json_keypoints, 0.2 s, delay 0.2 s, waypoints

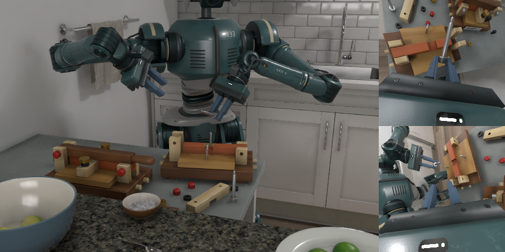R 407 -257 280, -26 71 -65, 66 -36 -65, 28. L 338 -68 161, 24 -61 -76, -79 -58 21, 19. Base. Camera 1537 -494 543, -91 26 -31, 27 96 -1
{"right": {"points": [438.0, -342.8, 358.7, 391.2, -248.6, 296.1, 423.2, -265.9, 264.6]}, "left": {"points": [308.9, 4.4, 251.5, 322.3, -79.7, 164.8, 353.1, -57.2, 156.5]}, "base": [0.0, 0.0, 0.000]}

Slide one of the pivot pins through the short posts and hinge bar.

{"right": {"points": [438.1, -342.8, 358.3, 391.5, -248.7, 295.6, 422.9, -265.8, 264.5]}, "left": {"points": [295.0, 37.8, 236.2, 312.5, -24.6, 134.7, 324.6, -9.5, 129.5]}, "base": [0.1, -0.1, 0.000]}
